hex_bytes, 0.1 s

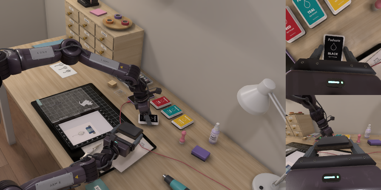R 35 983 1048, 50 0 87, 87 0 -50, 98. L 132 1075 1258, 36 93 0, 0 0 -100, 70. Camera 1104, 6 60 80, 100 -9 0

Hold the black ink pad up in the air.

8008008008008008003127EF7F482880080080073F
